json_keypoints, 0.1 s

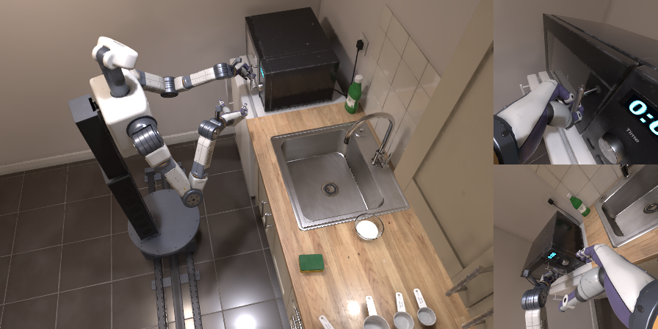R 487 -117 243, 39 91 -16, 85 -42 -31, 96, tips 15 -12 123, 21 106 124, 4 106 125, -13 107 122, -28 104 102. L 728 147 101, 64 -35 -68, -49 -87 0, 0, tips 15 -39 124, 23 -48 125, 4 -54 125, -13 -52 122, -28 -49 109. Base. Camera 12 -1254 1497, 24 53 -82, 89 -46 -3
{"right": {"points": [439.8, -225.8, 262.0, 437.2, -92.6, 260.5, 536.2, -141.5, 225.0], "thumb": [14.9, -12.0, 123.1], "index": [21.1, 105.6, 124.2], "middle": [3.9, 106.3, 125.3], "ring": [-12.6, 106.7, 121.6], "little": [-28.2, 104.3, 102.2]}, "left": {"points": [651.3, 189.5, 182.9, 723.0, 138.3, 100.9, 732.8, 155.7, 101.0], "thumb": [15.4, -39.3, 124.0], "index": [22.5, -48.1, 125.0], "middle": [3.8, -54.0, 124.9], "ring": [-13.0, -52.0, 122.5], "little": [-28.0, -48.8, 109.2]}, "base": [0.0, 0.0, 0.000]}

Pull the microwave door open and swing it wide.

{"right": {"points": [439.1, -225.7, 262.4, 436.5, -92.4, 260.8, 535.5, -141.4, 225.4]}, "left": {"points": [633.9, 200.1, 182.4, 705.0, 146.9, 101.0, 715.1, 164.1, 101.0], "thumb": [18.9, -66.2, 111.7], "index": [19.5, -34.1, 118.0], "middle": [4.0, -46.5, 121.4], "ring": [-12.0, -46.0, 119.5], "little": [-27.8, -48.4, 109.1]}}
